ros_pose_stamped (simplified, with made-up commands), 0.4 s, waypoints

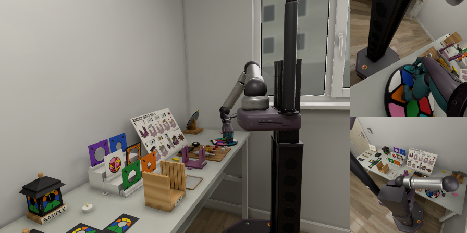R 173 -292 12, -2 1 -100, -11 99 1, 28, tips 16 17 107, 16 77 107, 6 44 74, -10 40 66, -21 40 59. Base. Camera 277 1243 485, 18 -97 -18, -98 -17 -6
pose: {position: {x: 0.1735, y: -0.2918, z: 0.0119}, orientation: {x: 0.054, y: -0.999, z: -0.004, w: 0.007}}
gripper: {position: 0.0281}
thumb: {thumb_x: 0.0157, thumb_y: 0.0171, thumb_z: 0.1069}
index: {index_x: 0.0161, index_y: 0.0770, index_z: 0.1072}
middle: {middle_x: 0.0064, middle_y: 0.0435, middle_z: 0.0741}
ring: {ring_x: -0.0099, ring_y: 0.0403, ring_z: 0.0658}
little: {little_x: -0.0211, little_y: 0.0396, little_z: 0.0590}
base: {forward: 0.0000, left: 0.0000, turn_left: 0.000}

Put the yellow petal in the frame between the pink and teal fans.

pose: {position: {x: 0.1885, y: -0.2978, z: 0.0757}, orientation: {x: -0.023, y: -0.998, z: 0.050, w: -0.029}}
gripper: {position: 0.0278}
thumb: {thumb_x: 0.0152, thumb_y: 0.0173, thumb_z: 0.1075}
index: {index_x: 0.0162, index_y: 0.0771, index_z: 0.1071}
middle: {middle_x: 0.0064, middle_y: 0.0435, middle_z: 0.0734}
ring: {ring_x: -0.0099, ring_y: 0.0404, ring_z: 0.0654}
little: {little_x: -0.0216, little_y: 0.0395, little_z: 0.0583}
base: {forward: 0.0000, left: -0.0001, turn_left: 0.000}
